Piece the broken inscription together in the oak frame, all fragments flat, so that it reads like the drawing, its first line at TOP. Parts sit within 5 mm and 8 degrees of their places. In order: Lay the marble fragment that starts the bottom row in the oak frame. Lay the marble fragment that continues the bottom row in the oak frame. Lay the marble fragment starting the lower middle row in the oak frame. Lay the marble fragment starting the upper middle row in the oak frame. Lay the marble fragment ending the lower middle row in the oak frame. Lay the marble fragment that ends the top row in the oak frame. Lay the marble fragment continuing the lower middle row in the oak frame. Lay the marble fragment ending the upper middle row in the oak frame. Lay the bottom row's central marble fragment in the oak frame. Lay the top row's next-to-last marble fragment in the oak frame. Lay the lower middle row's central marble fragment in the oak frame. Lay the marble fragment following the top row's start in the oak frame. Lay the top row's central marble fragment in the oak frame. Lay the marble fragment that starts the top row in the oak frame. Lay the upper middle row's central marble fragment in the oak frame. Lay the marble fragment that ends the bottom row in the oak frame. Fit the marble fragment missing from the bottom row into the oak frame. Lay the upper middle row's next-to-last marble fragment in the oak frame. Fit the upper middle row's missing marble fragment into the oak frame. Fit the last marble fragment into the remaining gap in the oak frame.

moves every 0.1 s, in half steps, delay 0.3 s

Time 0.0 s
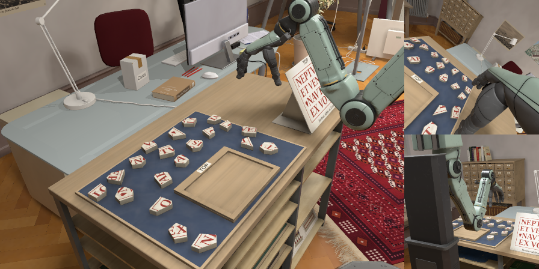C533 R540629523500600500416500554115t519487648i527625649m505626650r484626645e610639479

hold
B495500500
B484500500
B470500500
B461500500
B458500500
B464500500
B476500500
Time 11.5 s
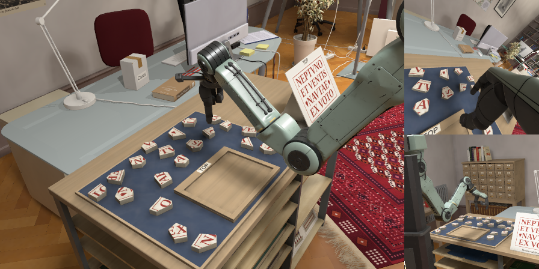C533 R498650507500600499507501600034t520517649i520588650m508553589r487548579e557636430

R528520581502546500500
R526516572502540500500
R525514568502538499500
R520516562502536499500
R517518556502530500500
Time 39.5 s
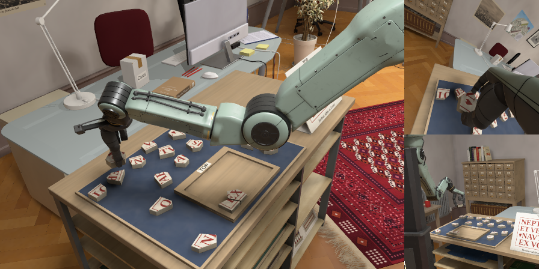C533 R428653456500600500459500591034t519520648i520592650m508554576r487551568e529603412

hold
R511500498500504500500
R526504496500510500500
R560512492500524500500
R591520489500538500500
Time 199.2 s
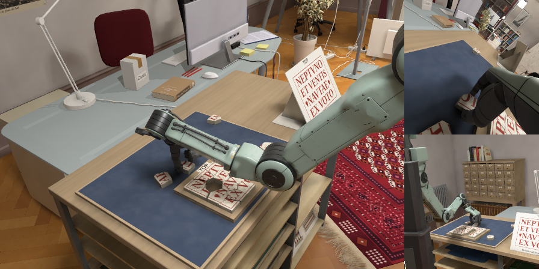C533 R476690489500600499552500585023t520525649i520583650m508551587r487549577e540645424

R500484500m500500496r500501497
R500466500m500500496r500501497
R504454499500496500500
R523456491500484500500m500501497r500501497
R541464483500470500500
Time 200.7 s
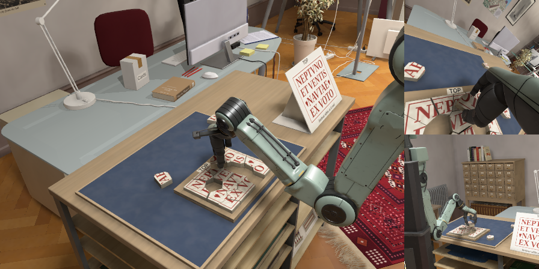C533 R506677477501600500478500597024t519526648i520583650m508554575r487551567e576663410

R573510472500446500500
R563518476498452500500
R541518483498468500500
R514512493
R500506500500498498500
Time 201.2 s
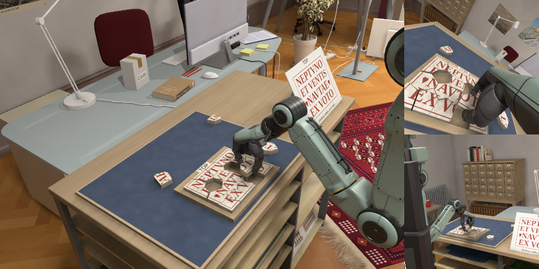C533 R528679469500600500429500571024t519526648i520583650m508554575r487551567e598666395

hold
R500500500
hold
hold
hold
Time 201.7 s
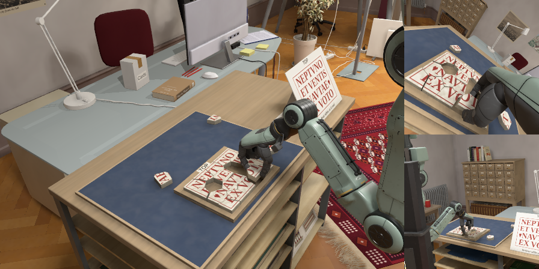C533 R531681468501600500423500563024t519526648i520583650m508554575r487551567e601665391

R500502498
R500502498
R500502498
R500502498
R500506500
R500508500
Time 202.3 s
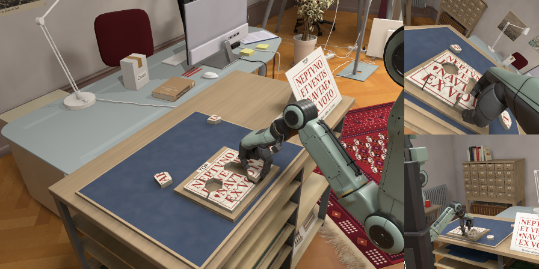C533 R531682468501600500423500563024t519526648i520583650m508554575r487551567e601665391

R500508500
R500508500
R500512500
R500514498
R499510498
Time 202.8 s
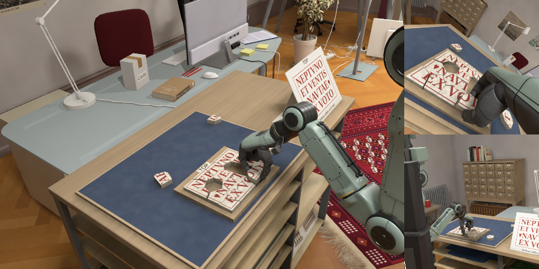C533 R531684467501600500423501563024t519526648i520583650m508554575r487551567e601665390

hold
R500502500
hold
hold
R500500500
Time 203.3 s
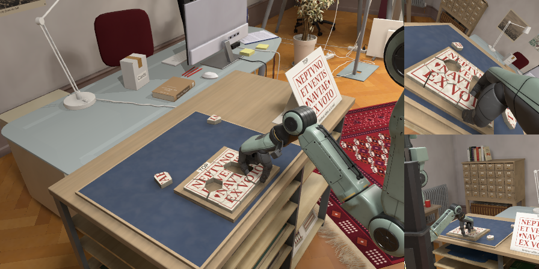C533 R531686467501600500423501563024t519526648i520583650m508554575r487551567e602665388

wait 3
R500500500t500509498i501491498
R500502500t499500500i500499500
Rt500499500i500501500
hold
Rt501500500i500501500
R500498500t500499500i500501500
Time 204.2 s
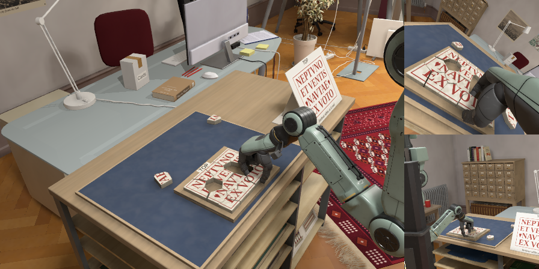C533 R531687467501600500423501563025t519525648i520584650m508554575r487551567e603665388

R500492500t500498500i500502500
R500486500i500501500
R499472506500504500500t500496500i500505500m500499503r500499503
R493462519500508500500t500496500i500506500m500499507r500499506
R486466548500518500500m500500508r500499508
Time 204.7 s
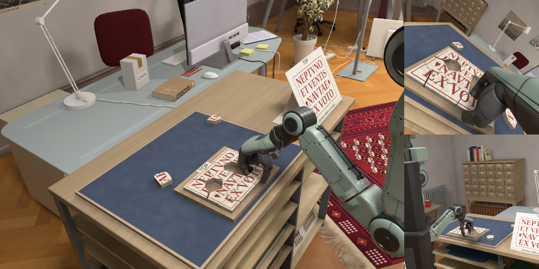C533 R531686467501600500423500563028t519523649i520586650m508554575r487551567e602665388

R479476579500530500500m500500507r500499507
R470484606500542500500i500501500m500500507r500499506
R463488625500550500500m500499506r500499504
R459490634500554498500
R461490637502554499500
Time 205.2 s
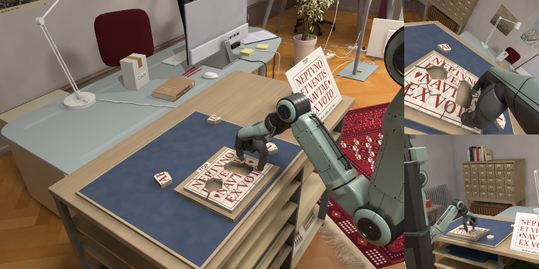C533 R528679477500600500432500574035t519519649i520593650m508554583r487550575e595666399

R462488633502554500500r500500501
R463488627504552501500
R465490617504546499500
R469492604504542499500
R472492596504538501500
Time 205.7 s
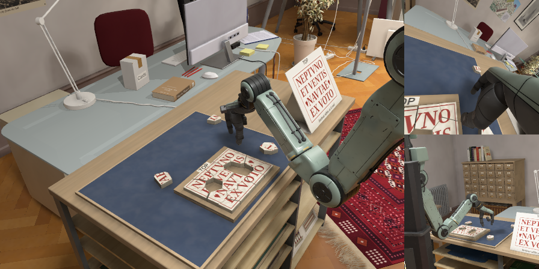C533 R518676513500600498476502597035t519519649i520593650m508553589r487549579e574660426

R475494585502534500500
R478496575502530500500
R479498571502528499500
R481498568502528499500
R484498558504524501500
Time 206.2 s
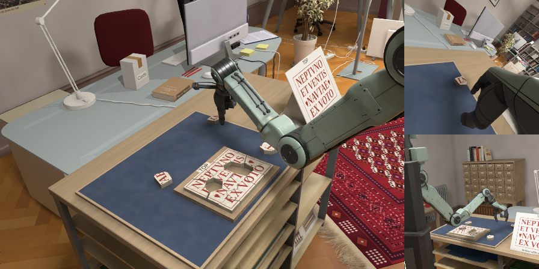C533 R509673542500600499515501599035t519519649i520593650m508553589r487549580e558645447

R486500550502520500500
R485500546502518500500
R489500538502514500500
R491500527502510500500
R495500513502506500500
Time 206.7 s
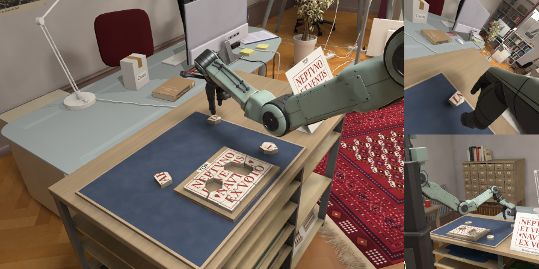C533 R504673559500600499539501592035t519519649i520593650m508553589r487549580e548627462

R499500504
R500500500
hold
hold
R500504500
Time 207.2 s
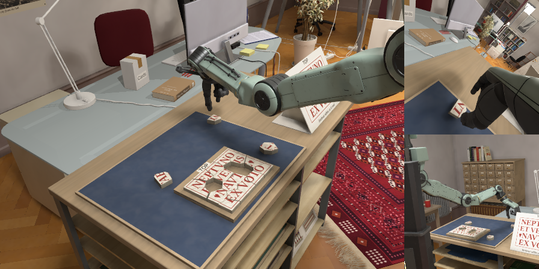C533 R502673566500600500547500588035t519519649i520593650m508553589r487549580e543617468

R500518500e500514502
R500534500e500530502
R500540500e500540500
R500534500e500540500
R500522500e500528500
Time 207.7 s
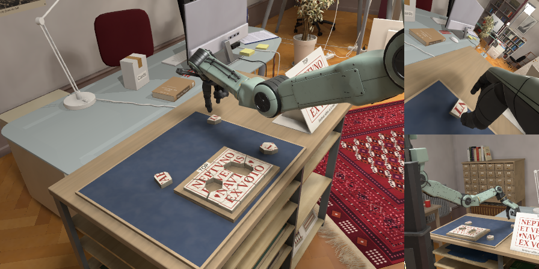C533 R502676566500600500547500589035t519519649i520593650m508553589r487549580e543618468

hold
hold
hold
hold
R500510498
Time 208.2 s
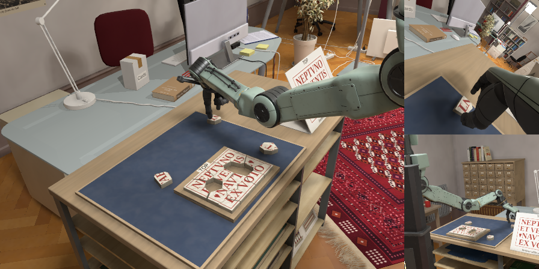C533 R502682566500600500547500589035t519519649i520593650m508553589r487549580e543626468

R500518498
R500526500498498500500
R500528500t501502500i500498500
R500524500500500500500
R500518500t501507499i501493499m500500498r500500498
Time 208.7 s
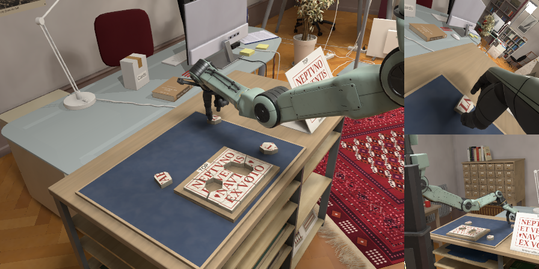C533 R502685565500600500546500589035t519519649i520593650m508553589r487549580e544626467

R500510500t500502500i500498500m499500500r500499500
R500504500t500504500i500496500
R500502500t500506501i500494501m500500501r500500501
Rt499510500i500491500
Rt500504499i500496499r500501499
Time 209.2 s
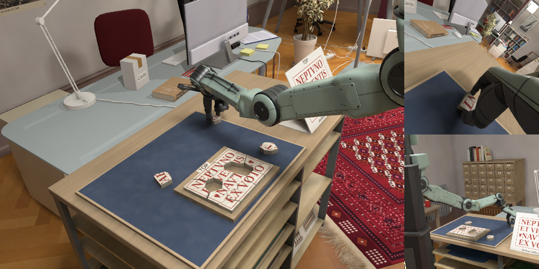C533 R502690566500600500546500589028t520523648i520589650m508552589r487548579e543625468

Rt501509498i501490498m500500497r500500497
Rt502515496i503484496m500500496r500500496
hold
Rt501518496i502482496m500500496r500500497
Rm500500496r500500497
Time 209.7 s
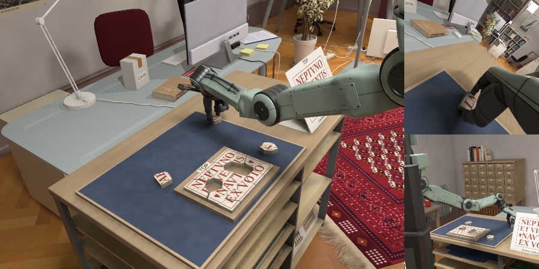C533 R502690566500600499546500589024t519526648i520585650m508553588r487549578e543625468

Rm500500496r500500497
R500494498t502518497m500500496r500501497
R500482498m500500496r500501497e500486498
R500472500e500468500
R500460500t502518496m500501497r500501497e500458502
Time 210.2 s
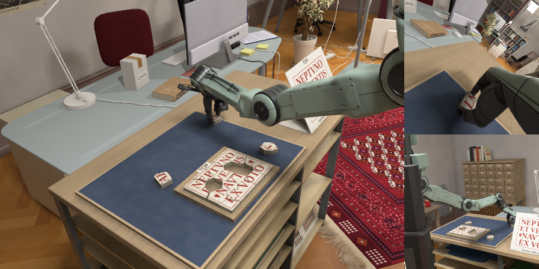C533 R502690566500600499546500589023t519527648i520585650m508553581r487549573e543625468

R500454498e500460500
R500446500e500460500
R500452500m500501499r500501498e500460500
R500458500e500460500
R500460500e500460500
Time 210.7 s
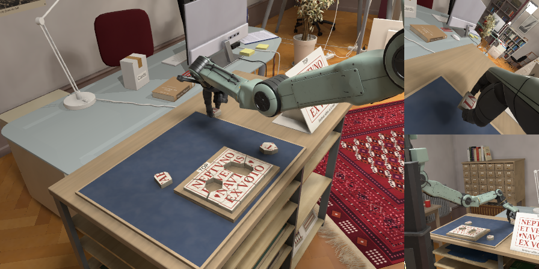C533 R502680565500600500546500589023t519527649i520585650m508554577r487550569e543618468

R500458500e500460500
R500460500e500460500
R500460500e500460500
R500460500e500460500
R500462500e500460500
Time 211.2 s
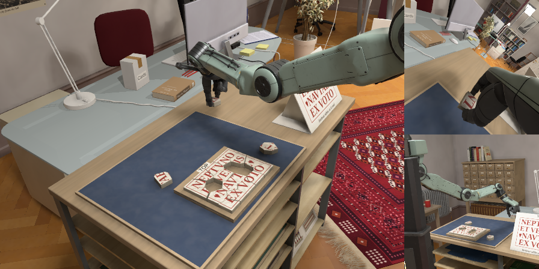C533 R502668566500600500546500589024t519527649i520585650m508554576r487551567e543607468

R500462498e500462500
R500460498e500460500
R500456500e500458500
R500456500e500458500
R500458500e500458500
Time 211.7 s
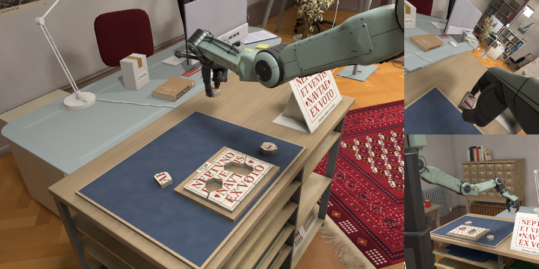C533 R502657566500600500546500589024t519527649i520585650m508554576r487551567e543596468

R500460500e500458500
R500464500e500460500
R500474500e500460500
R500486498e500474500
Re500492500
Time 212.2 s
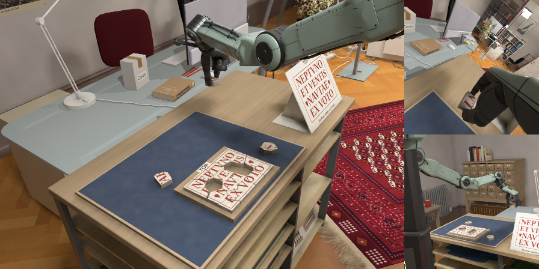C533 R502646566500600500546500589024t519527649i520585650m508554576r487551567e543584468

hold
hold
hold
hold
R500498498500498500500
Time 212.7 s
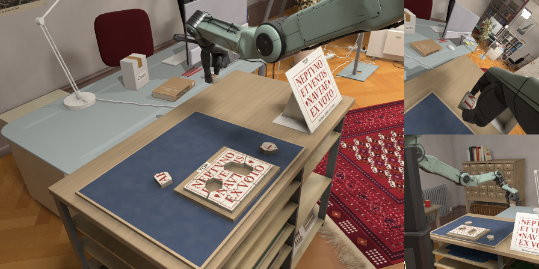C533 R502643565500600499546500589024t519527649i520585650m508554576r487551567e543579468

R501502494500494500500
R502506484500484500500
R504506474500474500500
R506506466500466500500
R508506461500458500500
R507508456500454500500
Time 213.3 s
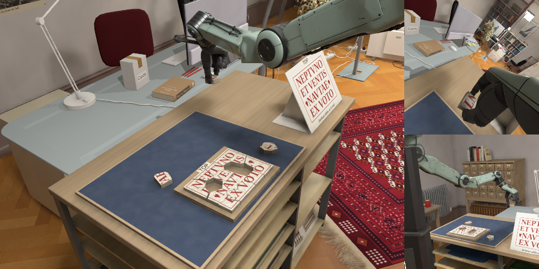C533 R502644564500600499540500592024t519527649i520585650m508554576r487551567e545584466

R508514449500446500500
R510520441500436500500
R509522436498432500500
R509524436498430501500
R509528436498430501500
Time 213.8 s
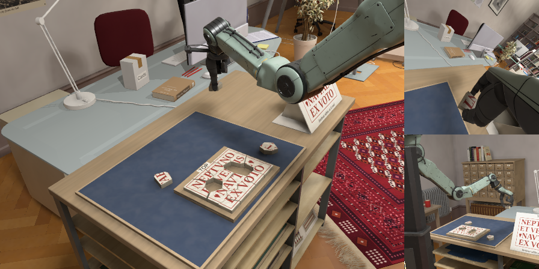C533 R504647552501600500499500600024t519527649i520585650m508554576r487551567e557603453

R509532436498430501500
R509534438500430502500
R509536438500432502500
R509536436498432500500
R509536436496430499500
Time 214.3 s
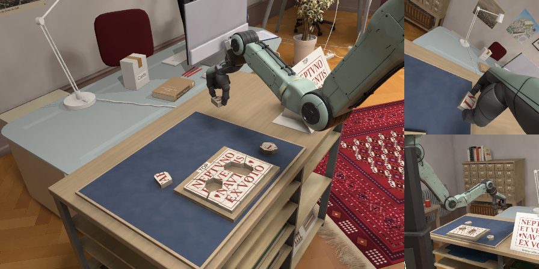C533 R507654535501600500438500578024t519527649i520585650m508554576r487551567e571615441

R510538434496428499500
R510540433498426500500
R511540429498420500500
R513538423496416499500
R511534420496414499500
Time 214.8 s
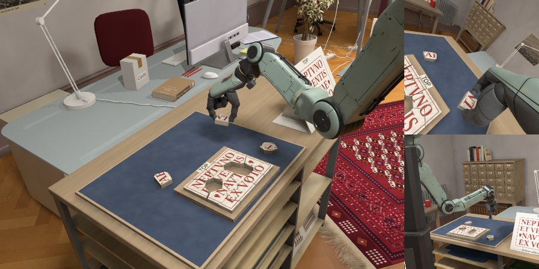C533 R510664517501600502403501522024t519527649i520585650m508554576r487551567e577618438

R511530420496414499500
R510522426496420499500
R510518433497426497500
R509518445497440497500
R507516456499454498500
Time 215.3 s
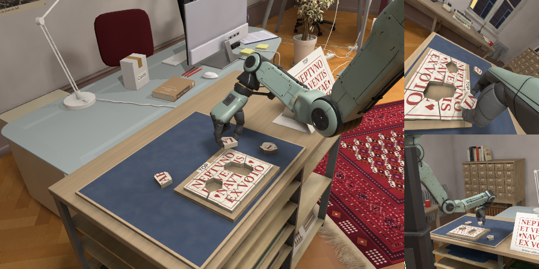C533 R513674496499600503416501446024t519527649i520585650m508554576r487551567e575617439

R505518472499470498500
R501522486498484500500
R501518494
R500510498
R500504500
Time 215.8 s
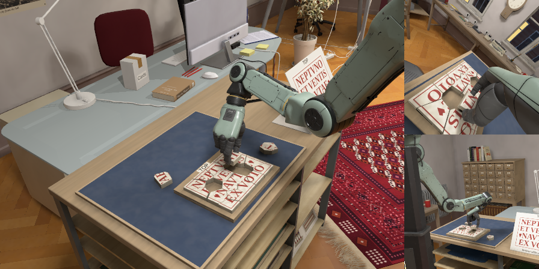C533 R515679482499600502453501412024t519527649i520585650m508554576r487551567e571616438

hold
hold
hold
hold
R500502500499498498500
R499504498
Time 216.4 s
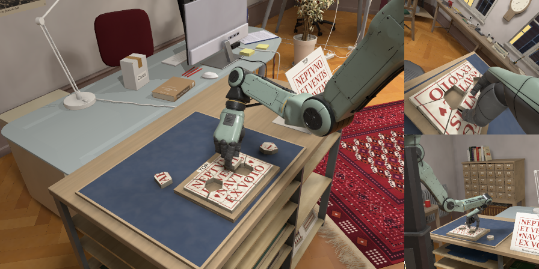C533 R515682482499600501456501410024t519527649i520585650m508554576r487551567e570616439

R499504498498500500500
hold
R500502500
R500504502
R498504501
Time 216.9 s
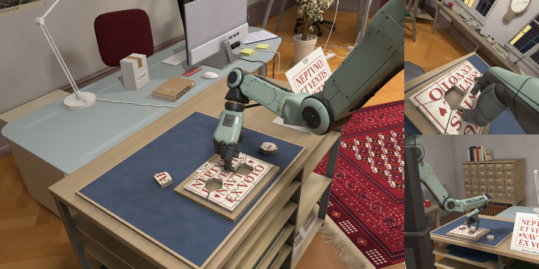C533 R515683481500600500456500410024t519527649i520585650m508554576r487551567e569615439

R498504501
hold
R500500500
hold
hold
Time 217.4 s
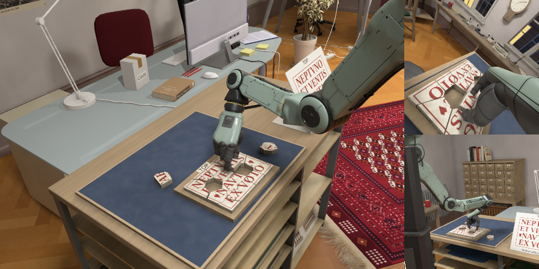C533 R514684482500600500456500410024t519527649i520585650m508554576r487551567e569615440

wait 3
R500502500t500509498i501491498
Rt501500500i500499500
Rt500499500i500501500
hold
Rt500500499i500501500
Rt500501500
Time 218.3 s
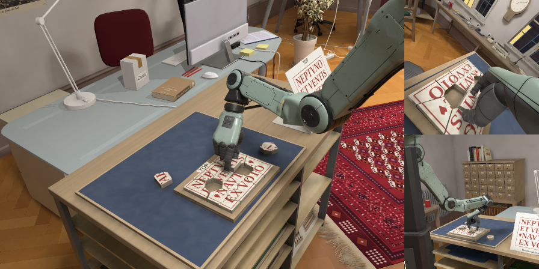C533 R514684482500600500456500410025t519526649i520585650m508554576r487551567e569615440

R500496500t500497500i500504500
R503490503500506498500t500493500i500509500m500499505r500498505
R514482510500522500500t500490500i500511500m500498509r500497507
R524478518500540500500t500490500i500509500m500498509r500497508
R540484530500562500500m500500507r500499507
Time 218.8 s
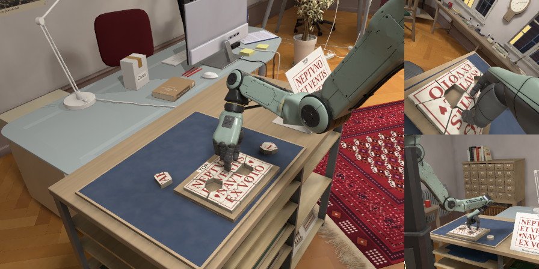C533 R514684482500600500456500410027t520525649i519587650m508554576r487551567e569615440

R550494541500580500500t500497500m500500505r500500505
R555500544500588500500r500501504
R557500545502590500500m500500502
R557502545502590500500r500500501
R555502544502590500500
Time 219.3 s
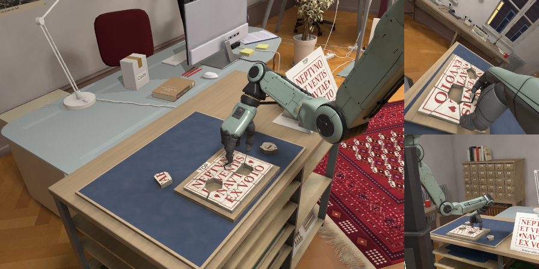C533 R522680489500600499420500440043t520513649i519599650m508553587r487548578e579620434

R557500545500592498500m500500501
R557500545500590498500
R553502544502586499500
R548504540502578499500
R534506529502556499500
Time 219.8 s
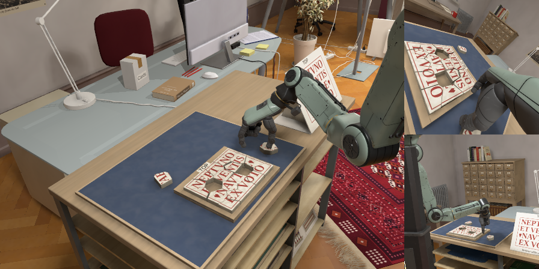C533 R538680501500600498403500522043t520513648i519599650m508553589r487548580e591626417

R519510517502534499500
R508510508502516499500
R503508503
R500504500
R498502500500500498500
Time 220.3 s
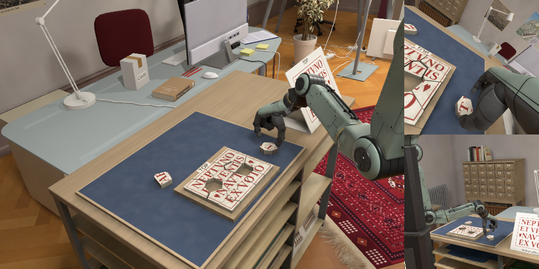C533 R549681510499600499433500574043t520513648i519599650m508552590r487548580e593627408

hold
R500500500
hold
hold
hold
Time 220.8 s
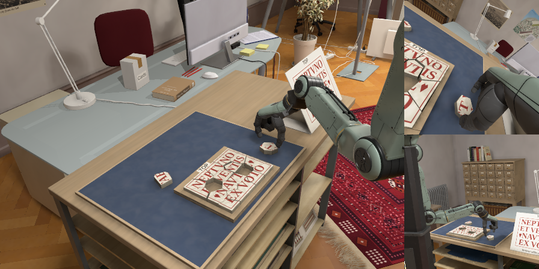C533 R549682511500600500435500576043t520513648i519599650m508552590r487548580e593627408

R500508498
R500518498
R500524500
R500526502502500500500t500502500i500498500
R500524500t500503500
R500518498t500508500i500493500m500500498r500500498
R500512498t500503500i500498500m499500500r500500501
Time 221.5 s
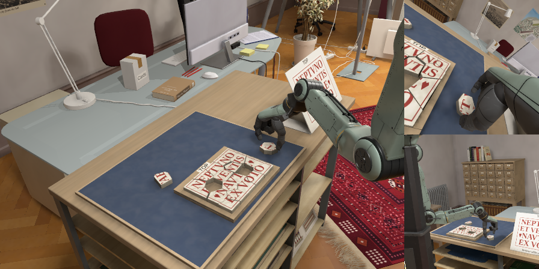C533 R549685510500600499435500576043t520513648i519599650m508552590r487548580e593627408

R500506500t500504500i500496500r500500501
Rt500505500i500495500m500500501r500500501
Rt500509500
Rt500499500i500495500
Rt501504499i501494499m500500499r500500499
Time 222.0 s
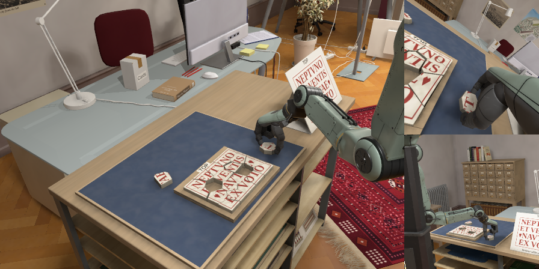C533 R549690510500600500435500576036t520519649i519594650m507552589r487548580e593628407

Rt501510498i502487498m500500496r500500496
Rt501519497i502483497
Rm500500496r500500496
Rt501519497i502482497m500500496r500500497
R500498500m500500496r500500497
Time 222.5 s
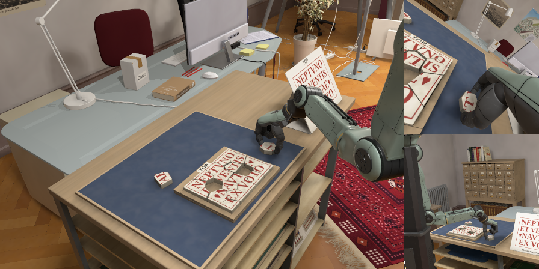C533 R549690510500600500435500576032t520520648i520591650m508552588r487548578e593628407

R500494500m500500496r500500497
R500486500m500500496r500501497
R500470500
R497454497500502500500m500500497r500501497
R483450484500514500500m500501497r500501497
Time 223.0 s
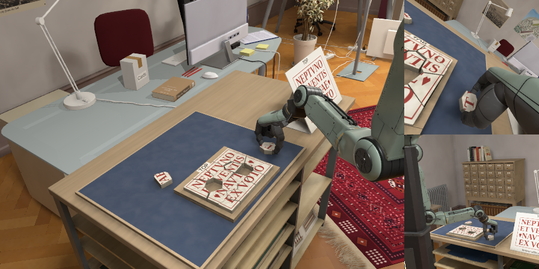C533 R549689511500600500435500576031t520521648i520590650m508553582r487548573e593628407

R469456468500526500500
R459472459500534500500
R455490456498538500500m500501499r500502499
R455496456500538500500
R455498456500538500500
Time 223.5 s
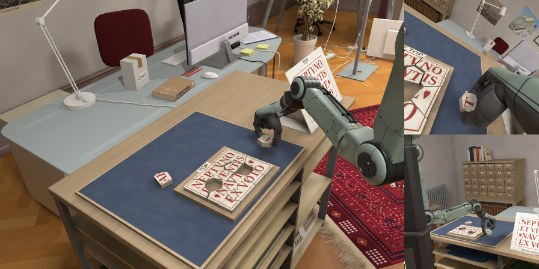C533 R546679507500600500443500582032t520521648i520590650m508553577r487550568e594628403

R453498456500538500500
R454500454500538500500
R454500454500538502500
R451500455498540501500
R448500450498544500500
